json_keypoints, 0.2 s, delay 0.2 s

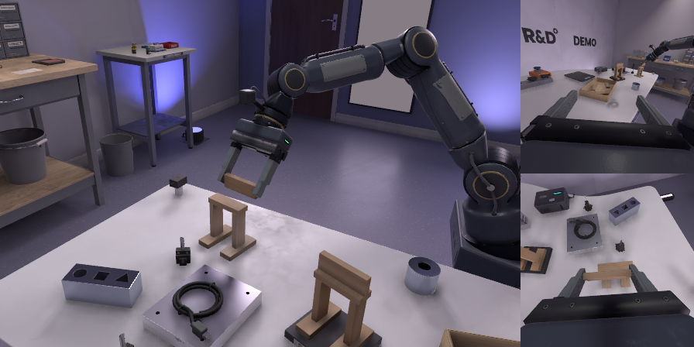R 406 -682 140, 62 -18 -77, -29 -96 -1, 79. L 386 174 185, 45 -89 -7, -89 -45 0, 110. Base. Camera 1036 -404 493, -84 -32 -43, -37 93 3
{"right": {"points": [331.9, -660.9, 232.4, 420.1, -635.0, 140.8, 391.4, -729.8, 139.9]}, "left": {"points": [332.7, 281.5, 193.9, 328.2, 145.4, 185.4, 444.4, 203.6, 185.4]}, "base": [0.0, 0.0, 0.000]}

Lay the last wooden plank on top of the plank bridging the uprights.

{"right": {"points": [345.6, -683.2, 231.6, 433.2, -660.0, 140.2, 407.0, -749.3, 139.8]}, "left": {"points": [333.0, 281.1, 193.8, 328.4, 144.9, 185.4, 444.7, 203.1, 185.4]}, "base": [0.0, 0.1, 0.000]}
